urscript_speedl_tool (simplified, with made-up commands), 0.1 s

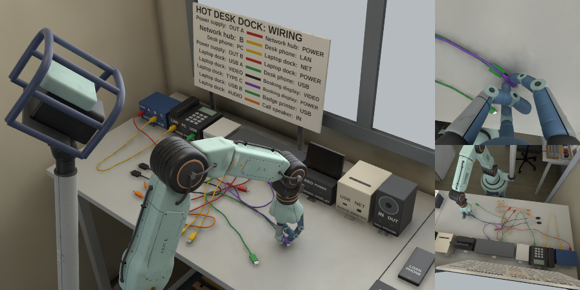R 117 1155 1154, -3 100 4, 49 5 -87, 21, tips 0 28 102, 10 9 148, -13 4 148. Base. Camera 1179, -4 58 81, 100 7 0

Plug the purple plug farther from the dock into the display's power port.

speedl(in_tool([0.007, -0.027, 0.002, 0.00, 0.00, 0.00]), a=5)
rq_move(245)
set_thumb([0.000, 0.000, 0.000])
set_index([0.000, 0.000, 0.000])
set_middle([0.000, 0.000, 0.000])
set_base([0.000, 0.000, 0.00])
